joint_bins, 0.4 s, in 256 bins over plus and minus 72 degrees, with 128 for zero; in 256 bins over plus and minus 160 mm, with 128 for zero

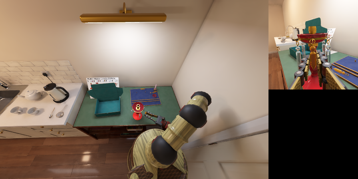R joints 69 55 45 100 74 85 -18, 358 -114 170, 79 61 0, 61 -79 0, 16. Torso joints 414. Base. Camera 44 156 1080, 58 -24 -78, -38 -92 0

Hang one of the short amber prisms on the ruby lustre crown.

123 129 129 128 133 129 126 0 128 128 128 128
